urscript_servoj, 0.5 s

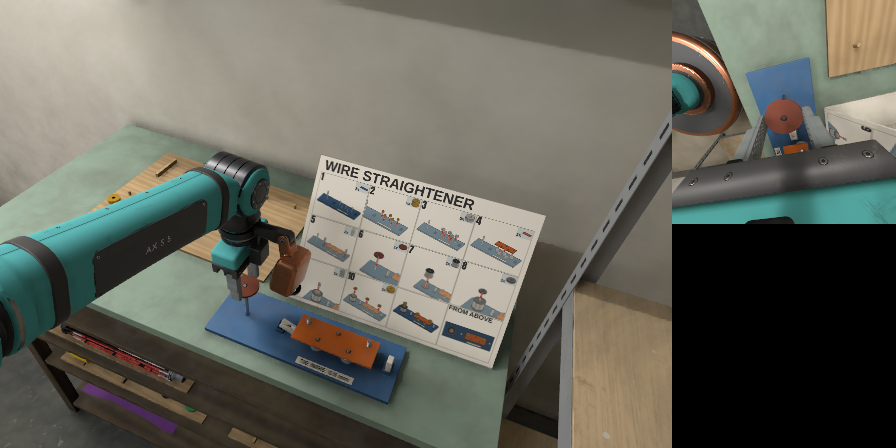R joints 26 -8 113 0 75 86, 517 -219 110, 0 0 -100, 93 -37 0, 50. Camera -41 -347 763, 74 -4 -67, 1 -100 7
servoj([0.4496, -0.1384, 1.9738, 0.0025, 1.3048, 1.4999])
rq_move(139)

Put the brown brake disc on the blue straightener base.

servoj([0.4490, -0.1348, 1.9991, 0.0023, 1.2752, 1.5006])
rq_move(162)
